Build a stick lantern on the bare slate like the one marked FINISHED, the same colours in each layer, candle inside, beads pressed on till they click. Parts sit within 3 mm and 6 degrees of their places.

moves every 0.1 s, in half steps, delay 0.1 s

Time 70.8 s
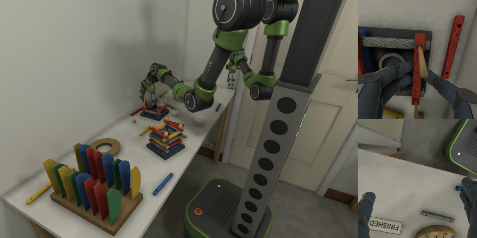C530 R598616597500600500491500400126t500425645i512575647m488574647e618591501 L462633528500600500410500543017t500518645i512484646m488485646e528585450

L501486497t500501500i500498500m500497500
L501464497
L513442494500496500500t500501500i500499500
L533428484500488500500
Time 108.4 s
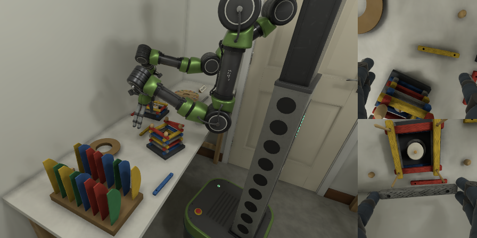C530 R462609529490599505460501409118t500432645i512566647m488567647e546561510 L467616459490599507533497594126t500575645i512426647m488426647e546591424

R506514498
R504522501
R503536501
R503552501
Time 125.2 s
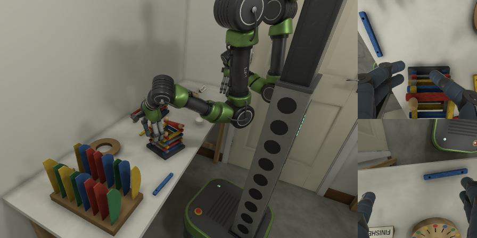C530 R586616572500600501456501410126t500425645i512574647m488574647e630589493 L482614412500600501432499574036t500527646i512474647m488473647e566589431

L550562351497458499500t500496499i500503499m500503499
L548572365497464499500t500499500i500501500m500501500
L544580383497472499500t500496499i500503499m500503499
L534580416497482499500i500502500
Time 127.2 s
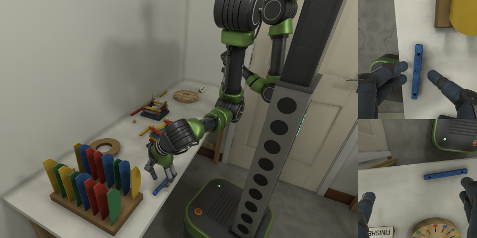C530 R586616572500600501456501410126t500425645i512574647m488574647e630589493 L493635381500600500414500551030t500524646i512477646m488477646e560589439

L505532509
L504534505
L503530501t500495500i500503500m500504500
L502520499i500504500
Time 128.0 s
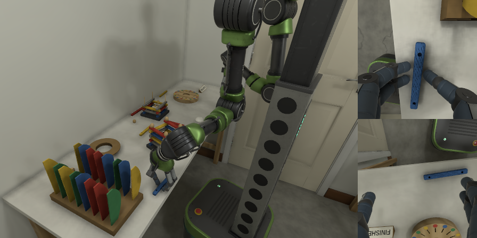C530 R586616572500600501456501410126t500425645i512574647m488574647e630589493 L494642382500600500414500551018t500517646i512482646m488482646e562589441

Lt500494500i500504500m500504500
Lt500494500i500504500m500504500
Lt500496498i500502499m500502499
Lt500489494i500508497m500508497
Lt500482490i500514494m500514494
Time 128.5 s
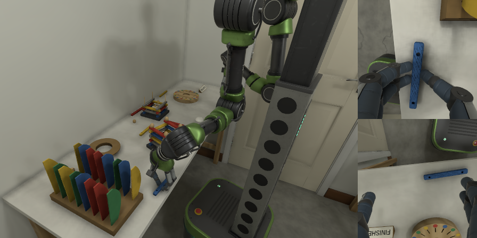C530 R586616572500600501456501410126t500425645i512574647m488574647e630589493 L494642382500600500414500551011t500512646i512484647m488484647e562589441

Lt500480489i500516493m500516493
L500496500t500482491i500517493m500517493
L500474500
L501448502
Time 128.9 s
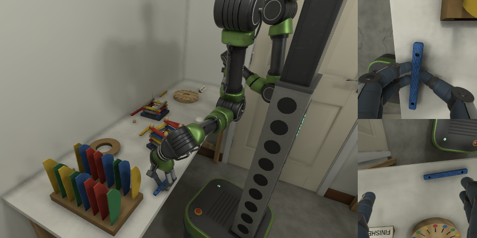C530 R586616572500600501456501410126t500425645i512574647m488574647e630589493 L494642382500600500414500551008t500510644i512485646m488485646e562589441

L498416511500504500500
L494392525500510500500
L487380553500520500500
L481380581500530500500
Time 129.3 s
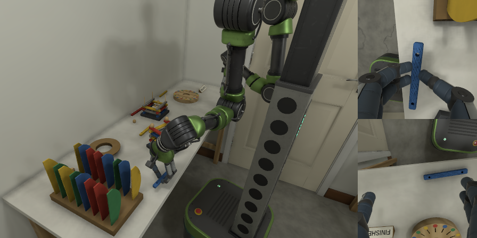C530 R586616572500600501456501410126t500425645i512574647m488574647e630589493 L493631384500600500415500552008t500510644i512485646m488485646e562589441

L476390608502538499500
L472402626502544499500
L470418640502550499500
L468432647502554499500
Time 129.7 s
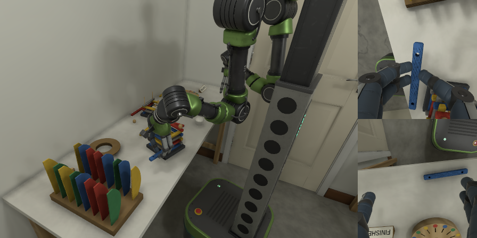C530 R586616572500600501456501410126t500425645i512574647m488574647e630589493 L489612401500600499428501569008t500510644i512485646m488485646e566589436

L469448655502558499500
L469462659503560501500
L468476664503562501500
L469488666503564501500
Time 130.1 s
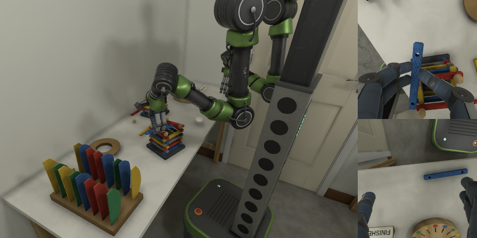C530 R586616572500600501456501410126t500425645i512574647m488574647e630589493 L485604422501600499449501586008t500510644i512485646m488485646e566590428

L469498666502564499500
L469506667504564499500
L467512666504562499500
L465516667504560501500
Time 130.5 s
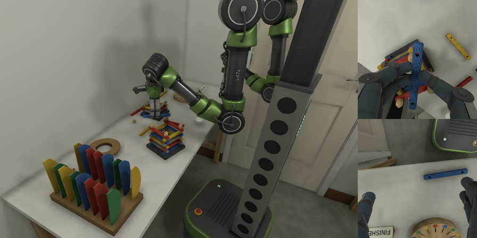C530 R586616572500600501456501410126t500425645i512574647m488574647e630589493 L479603448500600498482502598008t500510644i512485646m488485646e556591422

L465516667503558501500
L463514667503554501500
L461512666502550499500
L457510663502546499500t500483492i500518492m500518492
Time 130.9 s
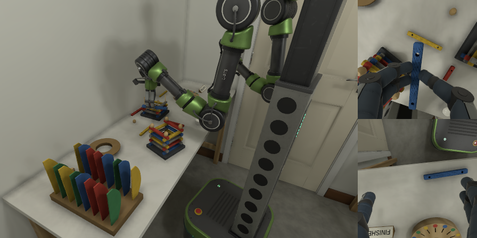C530 R586616572500600501456501410126t500425645i512574647m488574647e630589493 L474605474500600499513501599008t500510644i512485646m488485646e540591427

L457508655502540499500
L456508642503532501500
L464512616503520501500
L471516588
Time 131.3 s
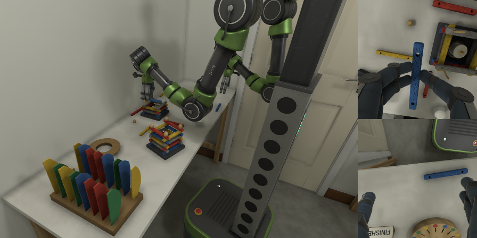C530 R586616572500600501456501410126t500425645i512574647m488574647e630589493 L467607499500600499536501593008t500510644i512485646m488485646e525587439

L482514553
hold
hold
L501500502
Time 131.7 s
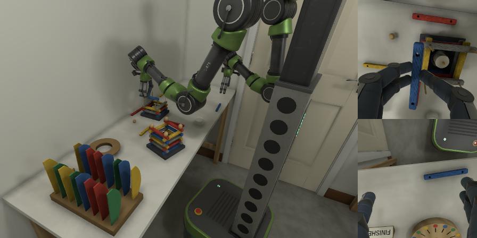C530 R586616572500600501456501410126t500425645i512574647m488574647e630589493 L463609510500600499540501592008t500510644i512485646m488485646e520585445

hold
hold
L506500511
L512502521500502500500
L514504529
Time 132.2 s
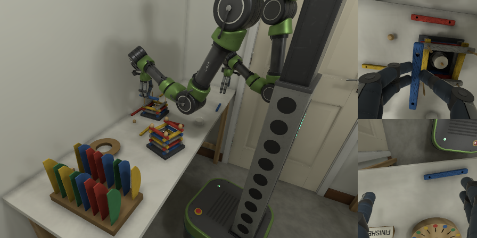C530 R586616572500600500456501410126t500425645i512574647m488574647e630589493 L463609511500600500540500592008t500510644i512485646m488485646e520584445

L514506529
L509508520
L506510511
L503514503
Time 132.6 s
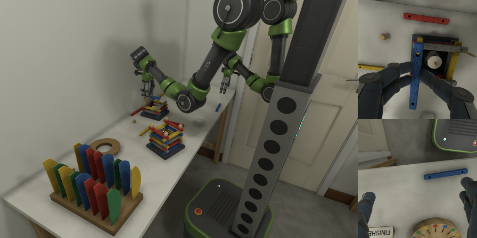C530 R586616572500600500456501410126t500425645i512574647m488574647e630589493 L465610515500600499540501591008t500510644i512485646m488485646e520584447

L502520499
L502532499t500484492
L502542499
L502550499
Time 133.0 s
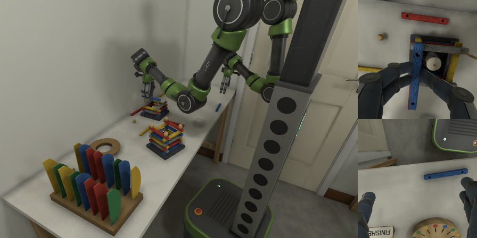C530 R586616572500600501456501410126t500425645i512574647m488574647e630589493 L465613516500600499541501591008t500510644i512485646m488485646e520584447

L502550499
L502542499
L502530499
L502518499
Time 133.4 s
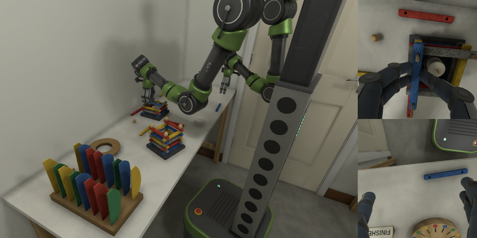C530 R586616572500600501456501410126t500425645i512574647m488574647e630589493 L465621516500600499540501591008t500511645i512485646m488485646e522585445

hold
hold
hold
Lt500488495i500513495m500513495
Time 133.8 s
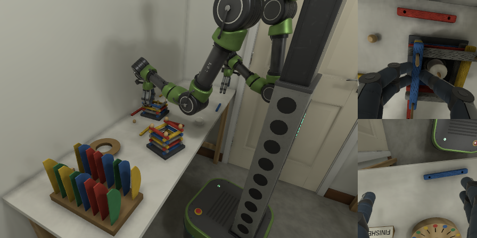C530 R586616572500600501456501410126t500425645i512574647m488574647e630589493 L465623516500600499540501591008t500511645i512486646m488486646e522585445

Lt500496499i500505499m500505499
Lt500501500i500499500m500499500
Lt500502500i500498500m500498500
Lt500503500i500497500m500497500
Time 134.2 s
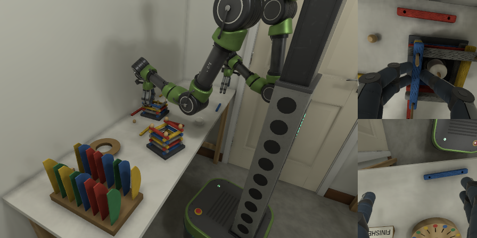C530 R586616572500600501456501410126t500425645i512574647m488574647e630589493 L465623516500600499540501591010t500512645i512485646m488485646e522585445

Li500497500m500497500
hold
Lt500504500i500499500m500499500
Lt500504500
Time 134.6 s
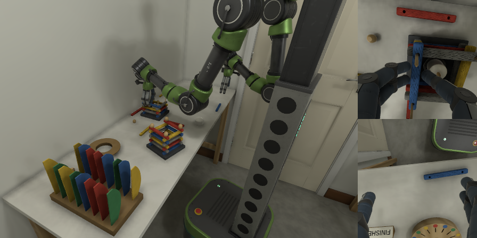C530 R586616572500600500456501410126t500425645i512574647m488574647e630589493 L465624516500600499540501591018t500516645i512481646m488481646e522585445

Lt500504500
R499502496 L499494498
R486510490500498500500 L501476497
R472522476 L499454492t500505500i500496500m500496500
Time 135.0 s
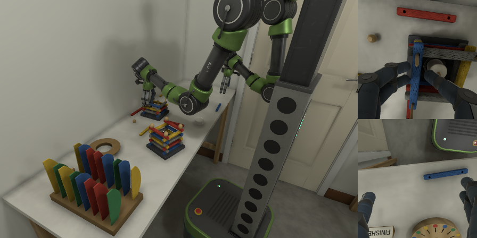C530 R586616572500600501456501410126t500425645i512574647m488574647e630589493 L465623516500600499540501591021t500519645i512481646m488481646e522585445

R462538452500494500500 L493438467501500502500t500513500i500487500m500487500
R459550432500490500500 L482436436501496504500t500521500i500479500m500479500
R466564421500488500500 L471454398502494506500t500525500i500474500m500474500
R477570423500490500500 L463476369503490508500t500527500i500473500m500473500
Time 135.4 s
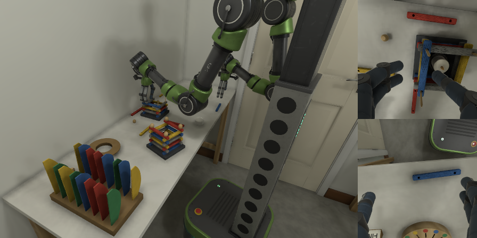C530 R580622565501600501459501409126t500425645i512574647m488574647e634588493 L463615510499600500540500592052t500535646i512466647m488466647e522585444

R488570441501492502500 L456494350504488511500t500527500i500472500m500472500
R495562461 L454502343505486513500t500527500i500473500m500473500
R499542479 L451504341505486513500t500516500
L450502339505486513500t500510499i500490499m500490499
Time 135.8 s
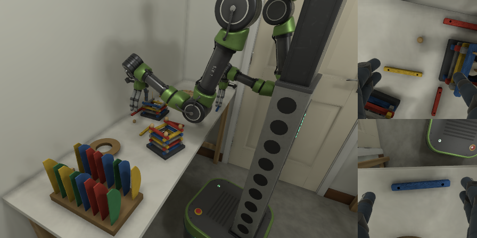C530 R578633556500600501463501407126t500425645i512574647m488574647e643585493 L456613487493600503533500594121t500569646i512431647m488431647e526588435

R501508496 L450498339505486513500
L451496341504488511500
L456496348503490509500
L458500362503492508500
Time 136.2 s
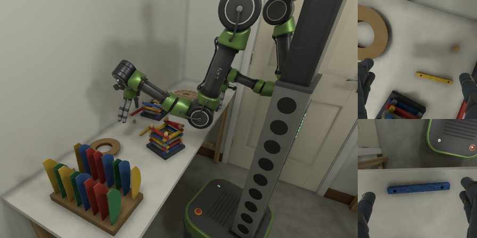C530 R578635555500600501463501407126t500425645i512574647m488574647e644585493 L447613459485599506526498597126t500575645i512426647m488426647e529590426

L467510388
L475518417
L487516450
L493510475
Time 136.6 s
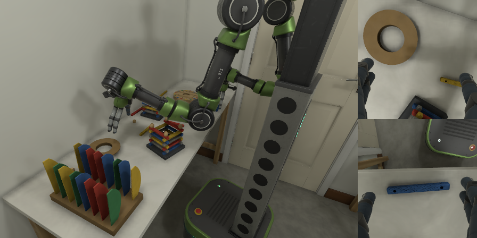C530 R578635555500600501463501407126t500425645i512574647m488574647e644585493 L442615445484598506524498597126t500575645i512426646m488426647e528589424

hold
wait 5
R503500501
hold
hold
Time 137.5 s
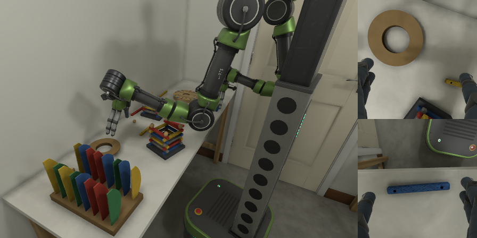C530 R578635555500600501463501407126t500425645i512574647m488574647e644585493 L441616443483598506524498597126t500575645i512426646m488426647e528589423

L504498499
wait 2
R496508501
R491518503498500501500
R488528502
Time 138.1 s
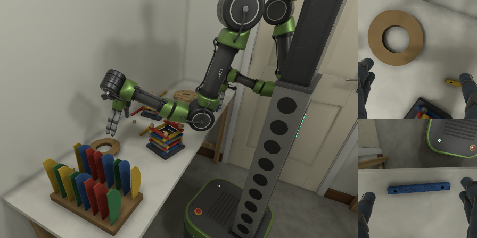C530 R578635555500600501463501407126t500425645i512574647m488574647e644585493 L442616443483598506524498597126t500575645i512426646m488426647e528589423

R491532503
R496532501
R500528500500500500500t500505501i500496500m500496500
R502520499t500511501i500489500m500489500
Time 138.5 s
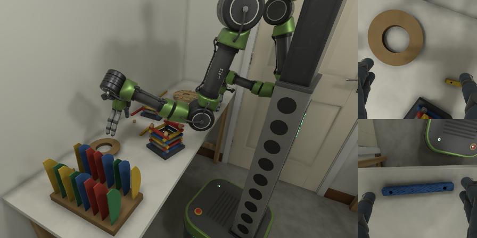C530 R576640556500600500464500407126t500425645i512574647m488574647e642586494 L442616443483598506524498597126t500575645i512426646m488426647e528589423

Rt500504502i500498501m500498501
Rt500501499i500499499m500500499
Rt500501500i500499500m500499500
Rt500503500i500496500m500496500
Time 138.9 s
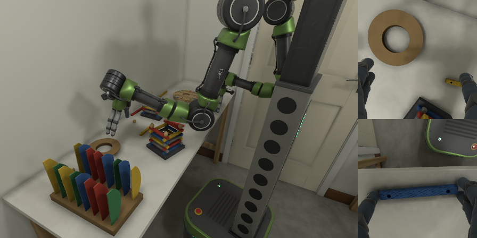C530 R576642556500600500463500407121t500431646i512568647m488569647e642586494 L442616443483598506524498597126t500575645i512426646m488426647e528589423

R502496499
R499474498t500503501
R492450496500498500500
R466432493500488500500
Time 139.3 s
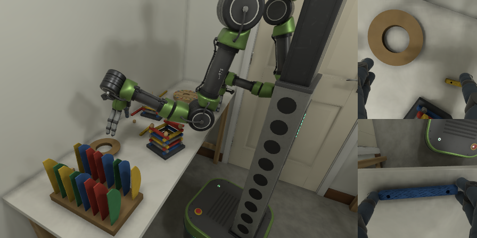C530 R575640556500600500463500407118t500432646i512567647m488567647e642586494 L442616443483598506524498597126t500575645i512426646m488426647e528589423

R434426487500476500500
R397430479500458500500
R369438471500444500500
R353444467498430501500
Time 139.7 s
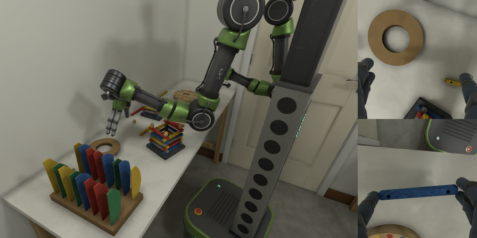C530 R562628553500600500482500402118t500432646i512567647m488567647e636589502 L442616443483598506524498597126t500575645i512426646m488426647e528589423

R345448463498420501500
R345448461498414501500 L502498499
R344448461500410500500
R344446461501408502500
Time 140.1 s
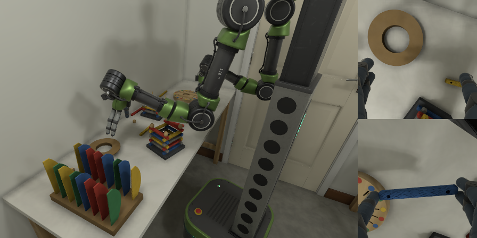C530 R540621548501600500520499402118t500432646i512567647m488567647e624591508 L442616443483598506524499597126t500575645i512426646m488426647e528589423

R344446459499406503500
R344450459499408503500
R342454460499412503500
R342460460499420503500
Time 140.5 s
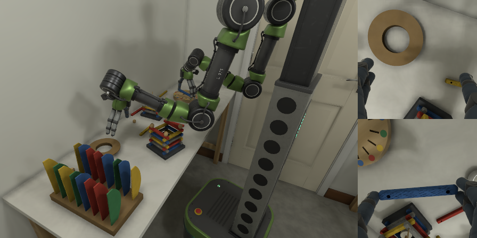C530 R512613541502600500570499429118t500432646i512567647m488567647e601590513 L442616443483598506524498597126t500575645i512426646m488426647e528589423

R341464458499430503500
R348474460499446503500
R360482462499462503500
R388496469499478503500
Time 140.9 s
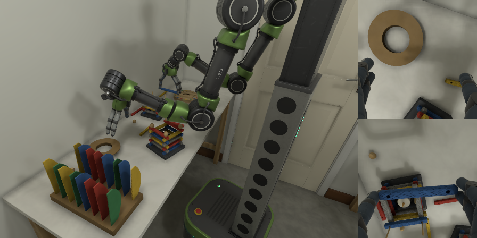C530 R490608535501600500589499454118t500432646i512567647m488567647e586587515 L442616443483598506524498597126t500575645i512426646m488426647e528589423

R416506478
R451510487
hold
R493502498
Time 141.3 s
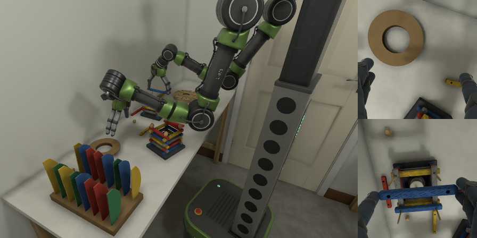C530 R476609531501600500592499460118t500432646i512567647m488567647e573581515 L442616443483598506524498597126t500575645i512426646m488426647e528589423

hold
L503498501
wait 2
R505500509
R509500514
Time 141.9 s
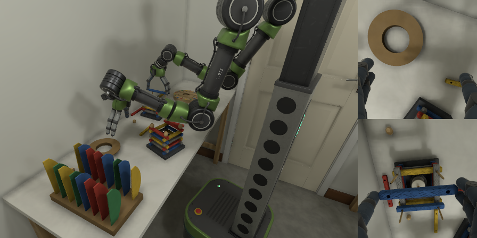C530 R475609531501600500591499460118t500432646i512567647m488567647e573581515 L442616443483598506524498597126t500575645i512426646m488426647e528589423

R510502518
R510504518
R506506513
R505510507
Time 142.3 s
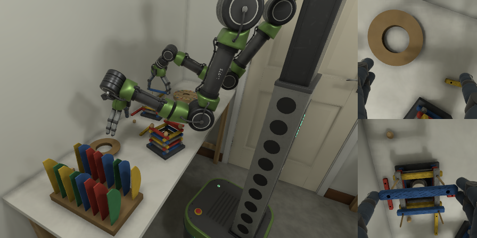C530 R477610534500600500591500459118t500432646i512567647m488567647e574582516 L442616443483598506524498597126t500575645i512426646m488426647e528589423

R503514503
R503520501
R502530499
R502542499
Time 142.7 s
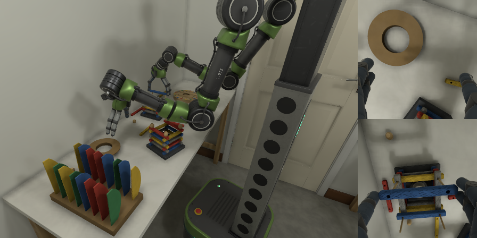C530 R477613535501600500591499460118t500432646i512567647m488567647e574582516 L442616443483598506524498597126t500575645i512426646m488426647e528589423

R504550499
R504552501
R504542501
R503530501
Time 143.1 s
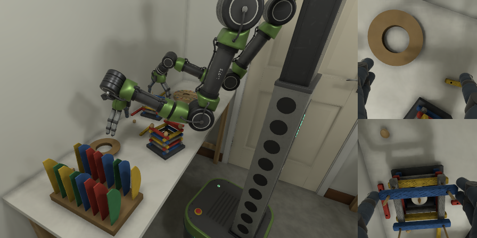C530 R477620534501600500591499460118t500432646i512567647m488567647e576583516 L442616443483598506524498597126t500575645i512426646m488426647e528589423

R503516501
hold
hold
R502500499
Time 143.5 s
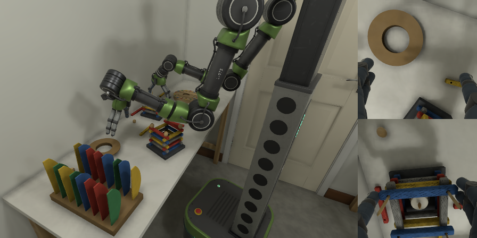C530 R477623535501600500591499460118t500432646i512567647m488567647e577583516 L442616443483598506524498597126t500575645i512426646m488426647e528589423

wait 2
Rt500501500i500499500m500499500
R503498501500498500500t500501500i500500501m500500501
Rt500498500i500502500m500502500
Rt500497500i500503500m500503500
Rt500496500i500504500m500504500
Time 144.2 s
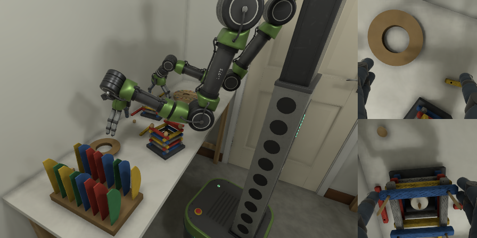C530 R477623535501600500592500460122t500430646i512569647m488569647e577583516 L442616443483598506524498597126t500575645i512426646m488426647e528589423

Rt500496500i500505500m500504500
Rm500503500
Rt500498500
R502484499
R501460497
R492434482
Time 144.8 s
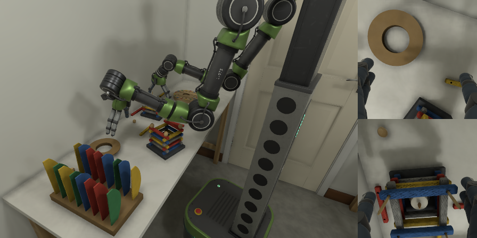C530 R477622535501600500592500460126t500425646i512574647m488574647e577583516 L442616443483598506524498597126t500575645i512426646m488426647e528589423

R475416454500502500500
R462422416t500508500i500492500m500492500
R460450380500502500500t500512500i500488500m500488500
R466486355500502500500t500511499i500489499m500489499
